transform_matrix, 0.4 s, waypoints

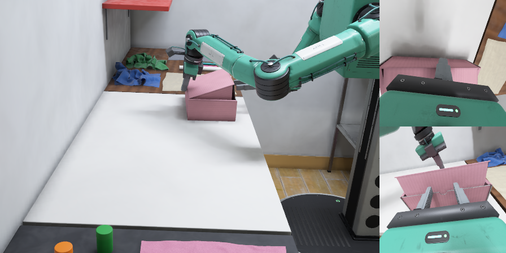R 479 2 100, 99 6 -12, 6 -100 1, 52. L 686 16 87, 21 -27 -94, 1 -96 28, 0. Base. Camera 688 1598 570, -2 -93 -38, -100 0 4
right matrix: 0.115 0.058 0.992 0.479 0.014 -0.998 0.057 0.002 0.993 0.007 -0.116 0.100; gripper: 0.052
left matrix: 0.978 0.009 0.208 0.686 0.067 -0.960 -0.272 0.016 0.197 0.280 -0.940 0.087; gripper: 0.000
base: 0.000 0.000 0.000

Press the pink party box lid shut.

right matrix: 0.115 0.152 0.982 0.442 0.026 -0.988 0.150 -0.020 0.993 0.008 -0.117 0.101; gripper: 0.110
left matrix: 0.978 0.009 0.209 0.654 0.067 -0.960 -0.272 0.012 0.198 0.280 -0.939 0.124
